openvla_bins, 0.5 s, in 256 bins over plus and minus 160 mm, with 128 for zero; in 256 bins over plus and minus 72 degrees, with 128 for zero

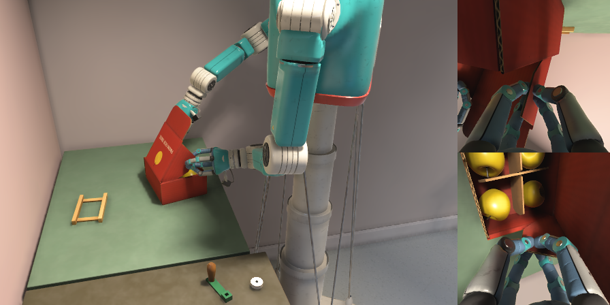R -193 -63 1392, -50 84 19, -83 -53 16, 3, tips 0 -8 123, 8 0 122, 0 8 123, -9 0 123. L -123 35 1256, -99 11 7, 8 96 -26, 4, tips 0 7 123, 10 0 124, 0 -10 125, -8 0 123. Base. Camera 733, 0 -89 -46

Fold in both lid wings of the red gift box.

128 128 128 128 128 128 61 128 115 129 144 128 130 128 142 129 114 128 130 128 128 128 128 128 128 0 128 128 128 128 128 128 129 128 127 128 128 128 128 128 128
